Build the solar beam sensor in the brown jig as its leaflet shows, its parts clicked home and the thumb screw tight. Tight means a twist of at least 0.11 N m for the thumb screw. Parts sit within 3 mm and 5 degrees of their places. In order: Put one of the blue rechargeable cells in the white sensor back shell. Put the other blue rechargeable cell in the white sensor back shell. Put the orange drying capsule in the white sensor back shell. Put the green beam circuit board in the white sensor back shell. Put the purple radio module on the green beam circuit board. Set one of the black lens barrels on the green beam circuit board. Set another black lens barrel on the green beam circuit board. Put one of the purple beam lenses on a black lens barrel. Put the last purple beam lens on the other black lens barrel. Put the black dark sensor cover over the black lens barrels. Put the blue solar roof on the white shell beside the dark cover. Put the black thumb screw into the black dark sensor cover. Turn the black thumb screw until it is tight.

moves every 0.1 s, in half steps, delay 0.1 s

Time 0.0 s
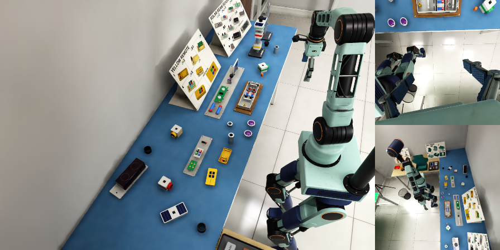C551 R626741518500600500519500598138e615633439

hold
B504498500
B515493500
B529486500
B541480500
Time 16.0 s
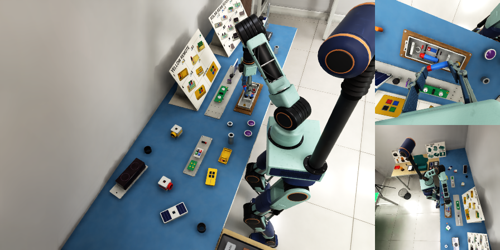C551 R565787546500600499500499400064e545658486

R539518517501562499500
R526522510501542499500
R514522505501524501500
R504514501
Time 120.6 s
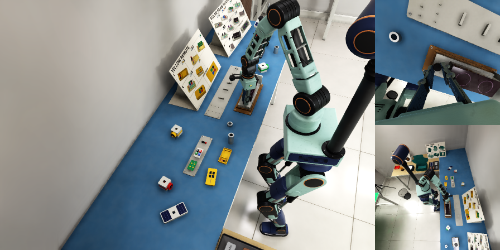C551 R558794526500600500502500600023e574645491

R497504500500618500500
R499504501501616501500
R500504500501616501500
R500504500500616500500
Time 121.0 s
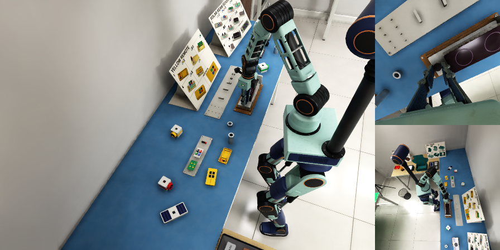C551 R558794526500600500578500562023e567646486

R500504500500616500500
R500504500500616500500e458514475
R500504500500616500500
R500504500500616500500
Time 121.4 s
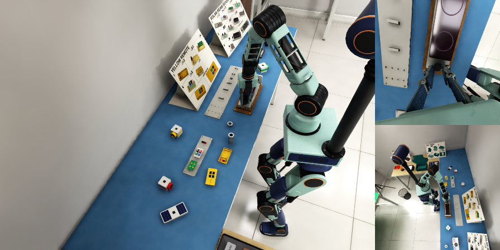C551 R558794526500600500598500481023e559648481

R500504500500616500500
R500504500500618500500
R500504500500616500500
R500504500500616500500
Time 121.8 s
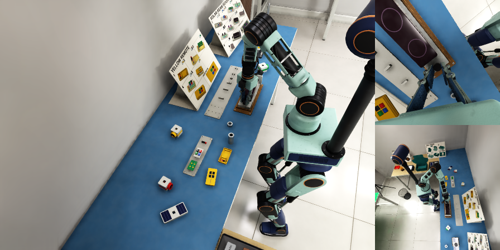C551 R557794526500600500548500412023e551652476

R500504500500616500500
R500504500500616500500
R501504499500616500500e460532472
R501504499500616500500
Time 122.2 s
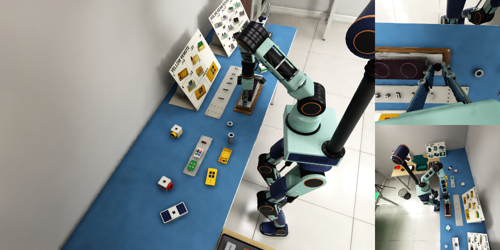C551 R558794526500600500464500407023e543658470

R501506499500616500500
R499506499500616500500
R499506499499608499500
R499504499499568499500
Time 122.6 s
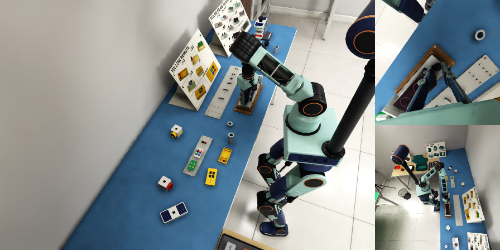C551 R558794526500600500406500465023e537664466

R499504499500524500500
R499504499500506500500
hold
hold
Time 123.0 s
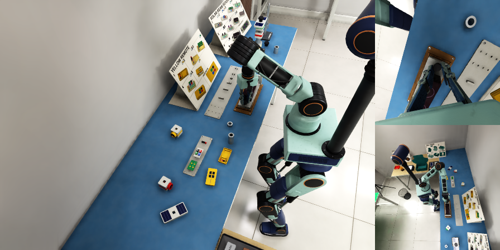C551 R558794526500600500403500475023e536664465

R500500500
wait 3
R500500500500500500510
R500500500500500500506
hold
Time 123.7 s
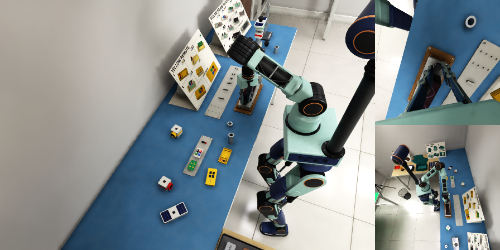C551 R558794526500600500403500475030e536664465

hold
R500500500500496500500
R499498499500460500500
R499496499500416500500
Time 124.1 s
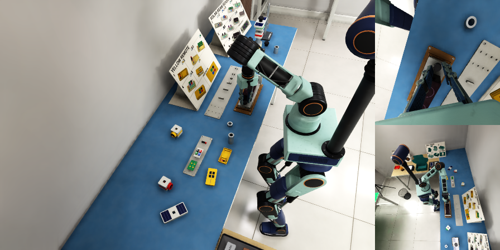C551 R558794526500600500407500464030e537663466

R500498500500392500500
R501500499500386500500
R500500500500386500500
R500498500500386500500
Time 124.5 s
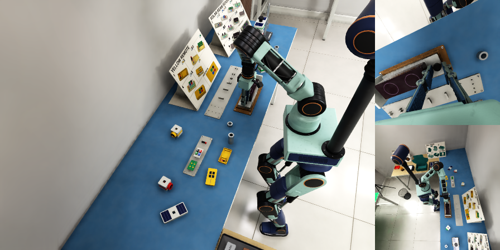C551 R558794526500600500465500407030e544657470

R500498500500384500500
R500500500500386500500e531480520
R500500500500384500500
R500500500500386500500
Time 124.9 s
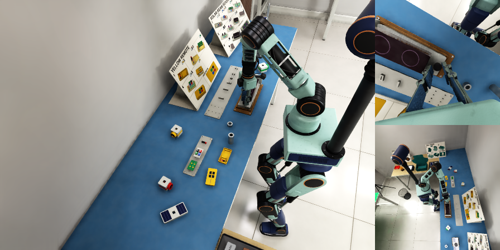C551 R558794526500600500550500413030e552652475

R500500500500386500500
R500500500500386500500
R500500500500386500500
R500500500500386500500
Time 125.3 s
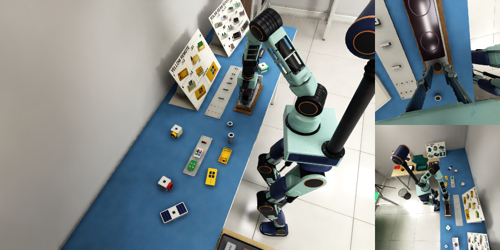C551 R557794526500600500598500482030e560648481

R500500500500386500500
R500500500500388500500
R500500500500386500500
R500500500500384500500
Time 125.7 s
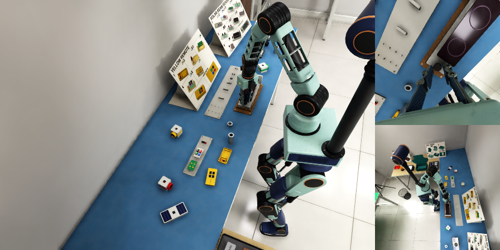C551 R557794526500600500577500563030e568646486

R500498500500386500500
R500500500500386500500
R500500500500386500500
R501500501500388500500
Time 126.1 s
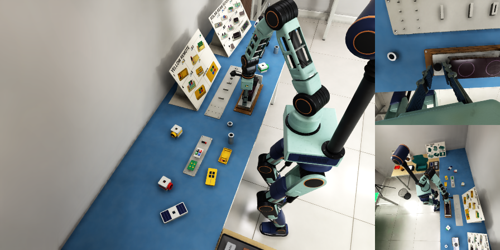C551 R557794526500600500501500600030e575645491

R500500500500388500500
R500500500500388500500
R500500500500386500500
R500500500500386500500e523500516
